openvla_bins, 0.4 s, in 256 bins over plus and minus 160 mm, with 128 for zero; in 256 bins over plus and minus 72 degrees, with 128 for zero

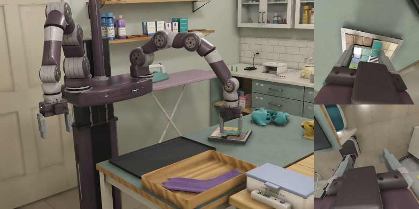R -384 105 1473, 4 97 26, -77 19 -61, 94. L 356 126 1863, 4 97 25, -92 -6 39, 76. Base. Camera 656, -4 -97 -25

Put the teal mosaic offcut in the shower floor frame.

128 128 128 128 128 128 255 128 132 129 128 128 128 180 128 128 128
